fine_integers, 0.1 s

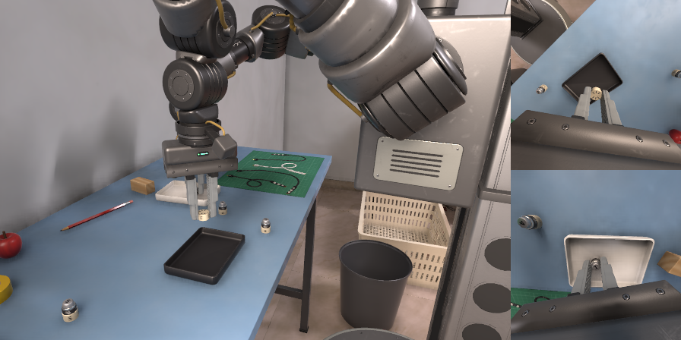R 533 70 24, 0 0 -100, 91 42 0, 18. L 355 298 107, 0 0 -100, 71 71 0, 19. Base. Camera 58 728 370, 40 -85 -35, -91 -42 0
53263,6992,2392,16878,26473,-13,1774,35518,29787,10689,11984,28991,-21,1907,0,0,0

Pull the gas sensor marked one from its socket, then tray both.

53281,6909,2374,16882,26477,-20,3374,35538,29797,10686,11982,28984,-19,0,-2,0,0
